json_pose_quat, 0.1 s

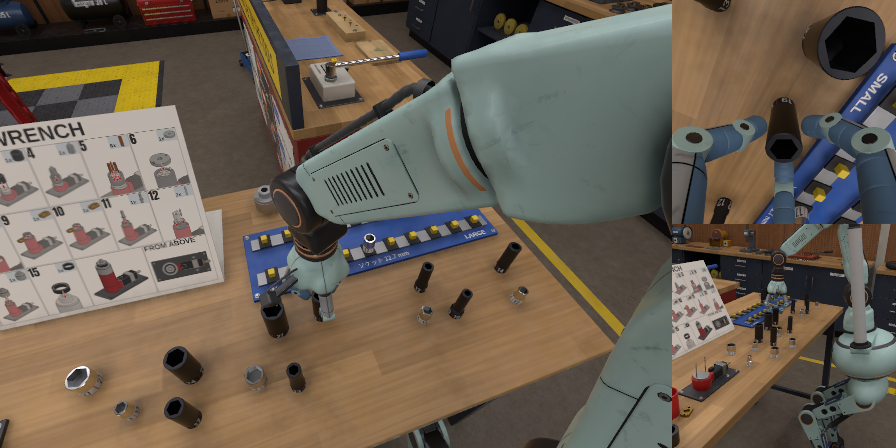R 318 126 60, 1 0 -100, 100 -4 1, 35, tips 0 -25 146, 22 13 147, -22 13 146. Base. Camera 52 185 565, 62 -21 -75, -32 -95 0
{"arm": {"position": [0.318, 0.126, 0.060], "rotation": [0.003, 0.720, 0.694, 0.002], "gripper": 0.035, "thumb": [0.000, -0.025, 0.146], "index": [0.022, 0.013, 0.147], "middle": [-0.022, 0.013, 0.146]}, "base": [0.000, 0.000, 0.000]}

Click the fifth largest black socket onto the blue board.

{"arm": {"position": [0.319, 0.127, 0.061], "gripper": 0.028, "thumb": [0.000, -0.019, 0.145], "index": [0.015, 0.008, 0.144], "middle": [-0.015, 0.008, 0.143]}}
